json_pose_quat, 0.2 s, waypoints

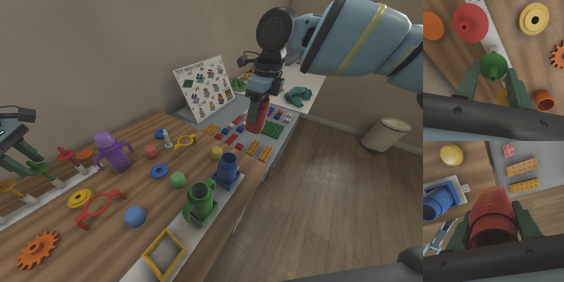R 564 -194 1052, 1 -2 -100, 69 -72 2, 54. L 494 444 985, 1 0 -100, -99 -13 -1, 38. Base. Head -7 43. Camera 206 -10 1290, 73 -9 -68, -12 -99 0
{"right": {"position": [0.564, -0.194, 1.052], "rotation": [0.012, 0.927, 0.374, 0.003], "gripper": 0.054}, "left": {"position": [0.494, 0.444, 0.985], "rotation": [0.003, -0.753, 0.658, -0.007], "gripper": 0.038}, "base": [0.000, 0.000, 0.000], "head": [-0.117, 0.750]}

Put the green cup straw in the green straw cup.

{"right": {"position": [0.564, -0.193, 1.052], "gripper": 0.049}, "left": {"position": [0.494, 0.444, 0.983]}, "base": [0.000, 0.000, -0.001]}
